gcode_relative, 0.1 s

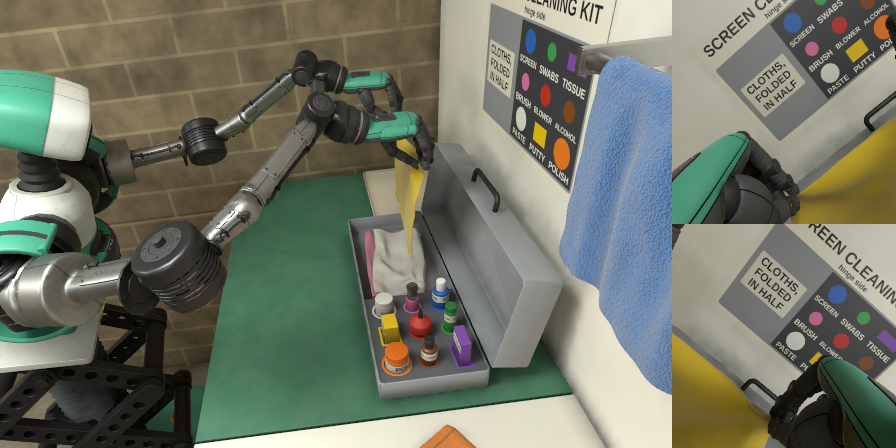R 760 -150 313, 48 -6 -87, 87 -6 49, 0, tips 17 36 124, 21 50 125, 8 48 125, -13 47 121, -27 49 109. L 790 51 323, 47 -12 -87, -84 25 -49, 0, tips 16 -36 123, 22 -48 125, 4 -44 124, -12 -47 122, -28 -49 110. Base. Camera 432 -885 707, 17 82 -55, 96 -27 -10

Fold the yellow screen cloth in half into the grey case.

T1 G91 G1 X6.8 Y-4.2 Z-1.4
T2 G91 G1 X6.9 Y-5.3 Z-1.4
